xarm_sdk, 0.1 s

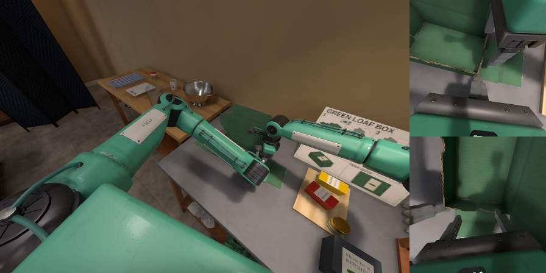R 628 -61 79, 0 1 -100, 99 12 0, 79. L 540 -36 62, 58 -6 -81, -9 -100 0, 0. Base. Head 24 45. Camera 128 33 646, 64 29 -71, 41 -91 0
right.set_servo_cartesian([627.8, -61.0, 79.4, 180.0, -0.5, 96.6])
right.set_gripper_position(613)
left.set_servo_cartesian([540.2, -35.7, 61.7, 179.8, -35.8, -5.2])
left.set_gripper_position(0)
base.move(0.0, 0.0, 0.0)
head.move(24.0, 45.0)

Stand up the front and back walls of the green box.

right.set_servo_cartesian([628.8, -61.3, 79.2, 187.8, -0.2, 96.6])
right.set_gripper_position(610)
left.set_servo_cartesian([543.4, -30.2, 60.8, 179.9, -35.7, -5.7])
base.move(-0.1, 0.0, 0.0)
